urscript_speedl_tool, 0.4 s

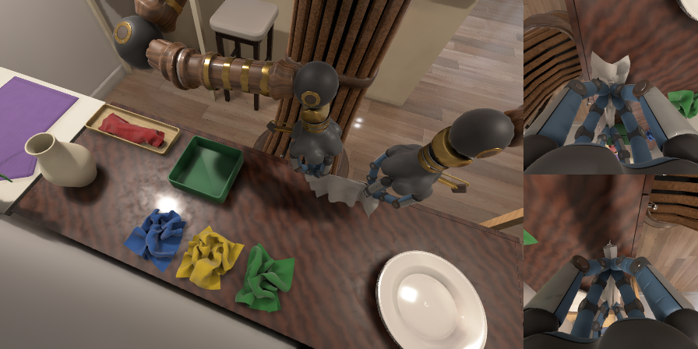R 160 600 336, 19 98 -8, 90 -15 40, 3, tips 0 -11 178, 10 -1 178, 2 11 181, -10 -1 181. L 318 602 273, -19 98 7, 39 14 -91, 4, tips 0 11 177, 14 -2 177, 2 -12 177, -13 1 177. Base. Camera 745, 2 88 47, 100 -2 0

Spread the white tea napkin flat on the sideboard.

speedl(in_tool([0.031, -0.023, 0.059, -0.11, 0.12, 0.04]), a=5) # right
rq_move(255) # right
set_thumb([0.000, 0.000, 0.000]) # right
set_index([0.000, 0.000, 0.000]) # right
set_middle([0.000, 0.000, 0.000]) # right
set_ring([0.000, 0.000, 0.000]) # right
speedl(in_tool([-0.003, -0.013, 0.069, 0.10, 0.12, -0.04]), a=5) # left
rq_move(255) # left
set_thumb([0.000, 0.000, 0.000]) # left
set_index([0.000, 0.000, 0.000]) # left
set_middle([0.000, 0.000, 0.000]) # left
set_ring([0.000, 0.000, 0.000]) # left
set_base([0.000, 0.000, 0.000])
